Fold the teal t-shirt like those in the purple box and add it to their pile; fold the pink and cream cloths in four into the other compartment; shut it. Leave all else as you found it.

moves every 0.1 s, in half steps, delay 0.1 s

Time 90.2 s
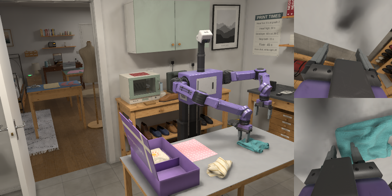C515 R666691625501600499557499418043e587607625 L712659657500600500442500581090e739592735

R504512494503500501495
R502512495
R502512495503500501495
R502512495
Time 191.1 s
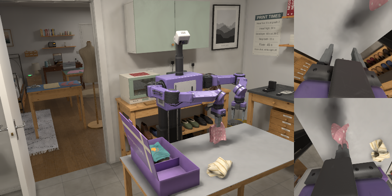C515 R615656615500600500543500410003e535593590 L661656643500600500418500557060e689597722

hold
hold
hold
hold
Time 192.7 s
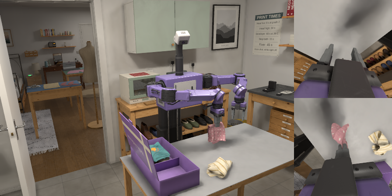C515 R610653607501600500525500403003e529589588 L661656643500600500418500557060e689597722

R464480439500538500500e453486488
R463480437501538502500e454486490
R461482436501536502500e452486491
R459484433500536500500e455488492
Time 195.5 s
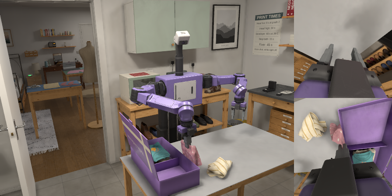C515 R548652534507600503409508460003e483588588 L661656643500600500418500557060e689597722

R444548472503502492500
R450548476503500492500
R467536484
R481520491
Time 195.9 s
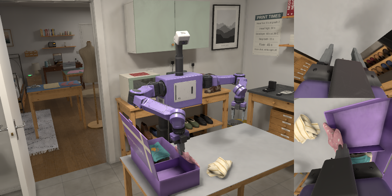C515 R540660530511599505409512460003e479592590 L661656643500600500418500557060e689597722

hold
hold
hold
hold
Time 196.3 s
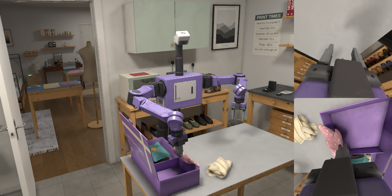C515 R539660530511599505409512460003e478592590 L661656643500600500418500557060e689597722

hold
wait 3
R489516494501500497500e496518500
R477534488502500495500
R469548483504500494500
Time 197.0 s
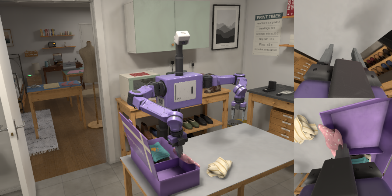C515 R537663529513599506409514460003e478594590 L661656644500600500418500557060e689597722

R466552482503502492500
R469550483
R472548486
R475546487502500499500
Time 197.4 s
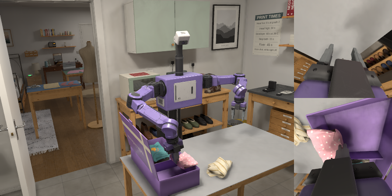C515 R533670527516599507410517461003e477598590 L661656643500600500418500557060e689597722

R475546489
R477544488
R478542490
R480540489498500501500
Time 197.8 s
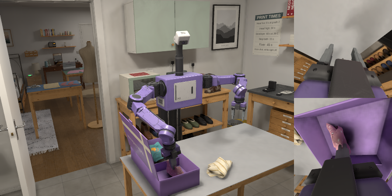C515 R529677525516598508410518461003e478600590 L661656643500600500418500557060e689597722

R481538491
R481536491
R481534491499500503500
R483534490497500503500
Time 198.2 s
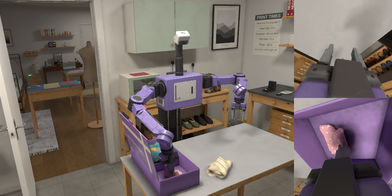C515 R526683524515599507410517461003e479602589 L661656643500600500418500557060e689597722

R483534492
R486532493497500503500
R487528495
R489520496499500503500
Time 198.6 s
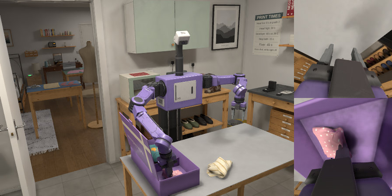C515 R524689523513599506409515460003e480604589 L661656643500600500418500557060e689597722

Re499512503
hold
hold
hold
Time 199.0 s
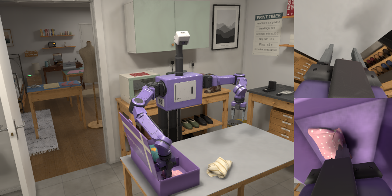C515 R523690522513599506409514461003e480606589 L661656643500600500418500557060e689598722

hold
R497500497499500503500
R490500493496500506500
R485500491495500509500
R483500492494500511510
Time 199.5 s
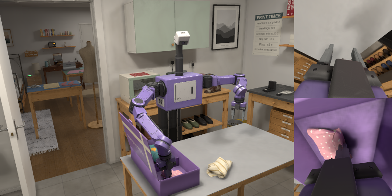C515 R522690522510599505409511460003e480606589 L661656643500600500418500557060e689598722

R484498494494500511500
R487498495494500511514
R488496492494500511500
R485496491494500511500
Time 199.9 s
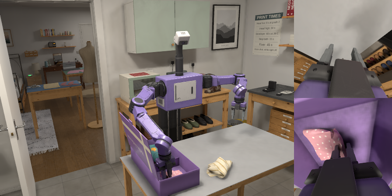C515 R519690521504600502408504460024e480605589 L661656643500600500418500557060e689598722

R483496490493500514500
R481496491493500514504
R483494492493500514500
R484492494493500514500
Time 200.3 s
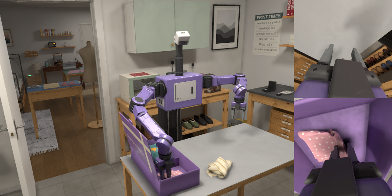C515 R517689519498600499408497460028e481604589 L661656643500600500418500557060e689598722

R491484495
R497474499
R501464502
R506454504500500500512
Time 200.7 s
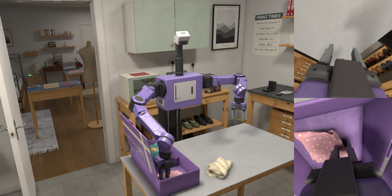C515 R516687519493600496409492460028e480601589 L661656643500600500418500557060e689598722

R509450505
R511448506502500499521
R517448508
R522446510501500497509e490484502
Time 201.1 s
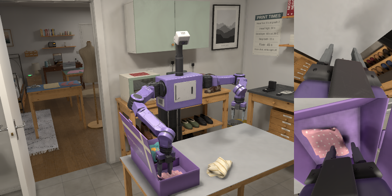C515 R517678520493600496409492460051e479598589 L661656643500600500418500557060e689598722

R526444515
R529440516501500497511
R534438518 L500500500
R539436520501500497510
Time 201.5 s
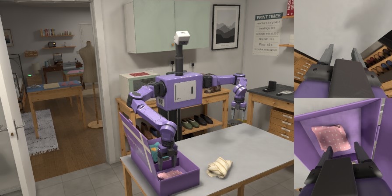C515 R521670521494600497409493460070e477595590 L661656643500600500418500557060e689597722

R543436523
R543438523
R531452517502500499500
hold
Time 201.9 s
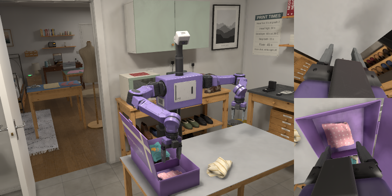C515 R528660525495600497408494460080e478590590 L661656643500600500418500557060e689597722

R507490506502500499500
R503498501
hold
hold
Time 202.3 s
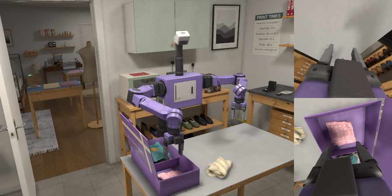C515 R529658525495600498408495460080e478590590 L661656643500600500418500557060e689597722

R518496507499488498500e500506500 L490500478498502501500
R535492515498476496497 L482500453496504502503
R551490521498466495500 L473500433
R556492523499462494500 L469500426497504503500
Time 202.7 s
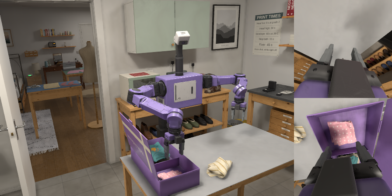C515 R532657527497600497411495454077e478590590 L659656640499600499418500558063e690598716

R558494522499460494500 L467502425495506504500
R558494522499460494500 L465502426495506504503
R556494523498460495500 L466502428495506502500
R556494523498460495500e516508493 L466502428495506502500
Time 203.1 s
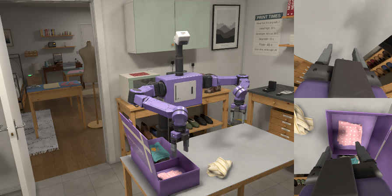C515 R543656530501600495425498434077e481590589 L653657626497600497420499561066e690597704

R555496521498460495500 L466502428495504502500
R555498520499460494500 L466502428494504505503
R553498520499460494500 L464502429494506505500e485510432
R553498520499460494497 L464502429e484512435
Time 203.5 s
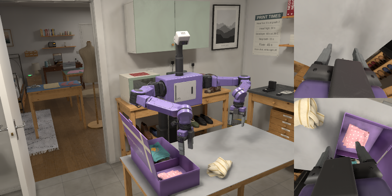C515 R550655533505600495439499421077e483591588 L648657617496600495422499562069e688598693

R553498520498460495500 L463502431495506502500
R552498518498460495500 L464502429495506502500
R551500517499462494500 L463506431495506502500
R549502517499464494500 L462508429495506504500
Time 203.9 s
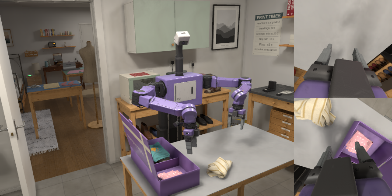C515 R559655536509600495458500409074e487592587 L642657606494600493424500565069e685599682

R549506517499466494500 L461510432495504504500e471516440
R549508517499468494500e525512493 L461512432495504504500
R549510516499468494500e527520492 L461514432493504503500
R549514516499468494497e526520495 L462518434493506503500
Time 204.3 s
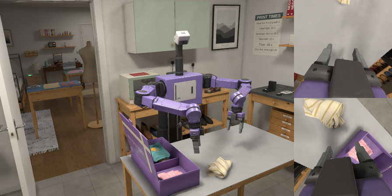C515 R567656538513599497476500403074e491593586 L636659595491599491426499567069e680602672

R548514514499468494500e527518492 L461518432e466510447
R548518514499468494500 L461522432495506504500e460510445
R546520515499468494500 L459522433495506504500e456512445
R545522513499468494500 L460526435495506504500
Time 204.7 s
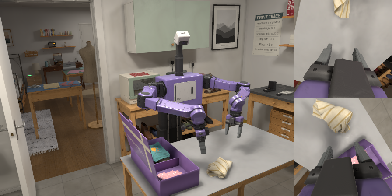C515 R574658540516599500493501400071e495596585 L630662584489599489428499569069e673604663

R545524513499468494500 L458528435495506502500
R545526513500468496500 L458530435495506502500
R544526511500468496500 L458530435495504502500
R542526510499468494500e532526499 L460530439495504504500
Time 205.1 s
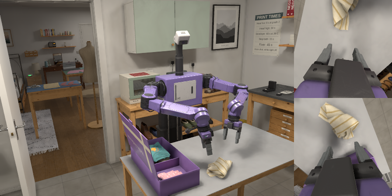C515 R581662542519598503511501401071e501598584 L623667574487598488430500572069e665607655

R529518507e520522500 L472522456
R515512504498486496500 L483512477496502502500
L493502490
R502500504500498500500 L497500499
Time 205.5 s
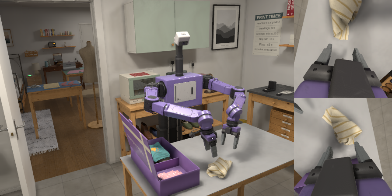C515 R586665543521598505523500403071e503601584 L618670567485598486431500573069e660609652

R501498502
hold
hold
R500500509489504496495
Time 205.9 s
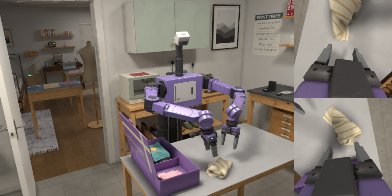C515 R586665543520598505523500403071e504601584 L618670567485598486431500573069e660609652

R501500522478508495492
R501502532469510490500
R500502535466510489497
R502504534466510487500
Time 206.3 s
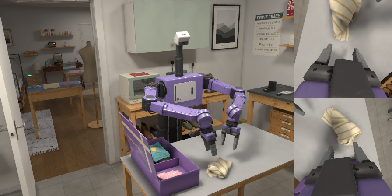C515 R586666547524597490519486403060e497600585 L618670567485598486431500573069e660609652

R503504531466510487496e458500508
R505506531466510489500e468502506
R506506528466510489497e472510506
R507506525466510487500e480510504
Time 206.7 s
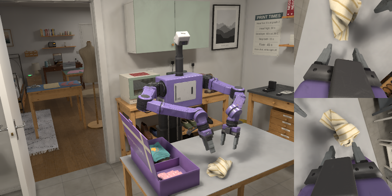C515 R587666551528592473513469406053e491600586 L618670567485598486431500573069e660609652

R506506524466512487497
R506506519466512487500
R510506517466512489496
R510508513466510489500
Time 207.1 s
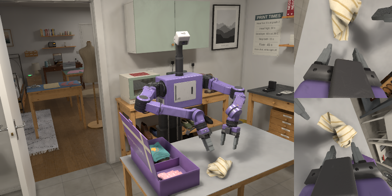C515 R588667554531584455504451413046e489601586 L618670567485598486431500573069e660609652

R512510512465510489497
R511512510464510488500
R511516510466510487497
R511520510466510487500e523546503
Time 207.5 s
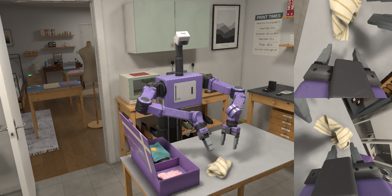C515 R590669556533570436495434425040e492605586 L618670567485598486431500573069e660609652

R511524510466510489497
R510526509466512489500
R512528508466512487497
R512530508464512488500
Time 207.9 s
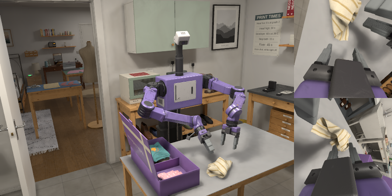C515 R591673557532555423487422439035e497613586 L618670567485598486431500573069e660609652

R511530506466510489500
R509522505474506492500
hold
hold
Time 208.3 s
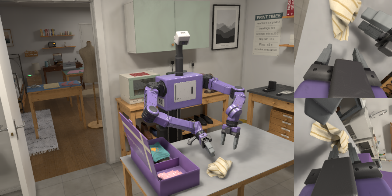C515 R593677558531541414481414452034e502620588 L618670567485598486431500573069e660609652

L500500500
hold
hold
R503506492
R508510483
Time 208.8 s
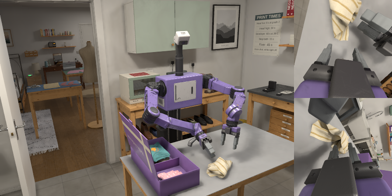C515 R593678558531540414480414453034e502620588 L618670567485598486431500573069e660609652

R511514475e520488496
R512514473e524482494
R512512473
R512512473
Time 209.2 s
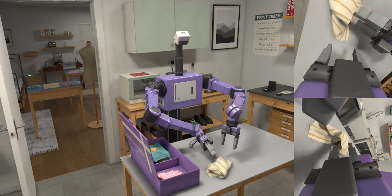C515 R594680554531540414480414453034e505618587 L618670567485598486431500573069e660609652

R512510473
R512508473
R513506470
R513504470
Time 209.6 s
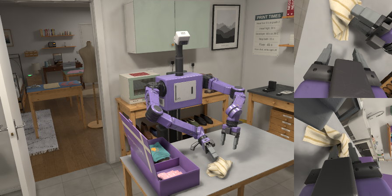C515 R596681550531540414480414453034e508617587 L618670567485598486431500573069e660609652

R510504474
R506502480
R500500485
R492496488
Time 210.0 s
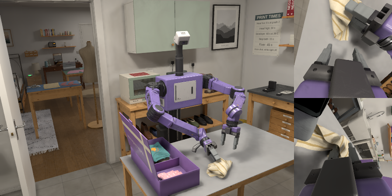C515 R598682545531540414480414453034e509617587 L618670567485598486431500573069e660609652

R487492490
R485490491
R483490492
R483492492
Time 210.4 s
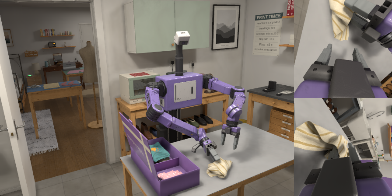C515 R596681544531540414480414453035e507615586 L618670567485598486431500573069e660609652

R483492492
R484494494
hold
hold
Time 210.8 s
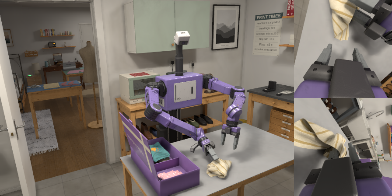C515 R593680543531540414480414453035e505614586 L618670567485598486431500573069e660609652

hold
hold
R499490494
R500482489
R498480486
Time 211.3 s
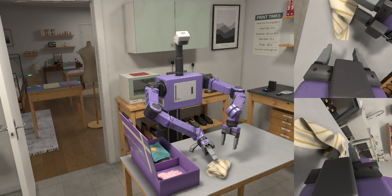C515 R593679542531540414480414453035e504613586 L618670567485598486431500573069e660609652

R496482486500500500496
R492490488
R491496491500500500495
R490500491
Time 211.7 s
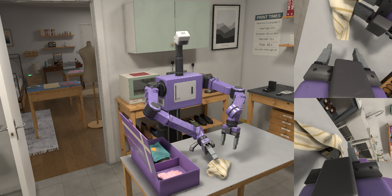C515 R592676540531540414480414453026e503612585 L618670567485598486431500573069e660609652

R489502494500500500490
R488506497
R487510499500500500484
R490514502
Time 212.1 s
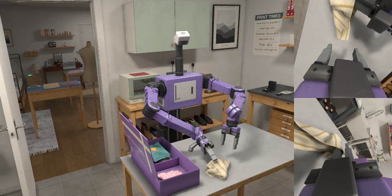C515 R590677539531540414480414453003e501611585 L618670567485598486431500573069e660609652

R495514504e499512503
Re499512503
hold
R501502502
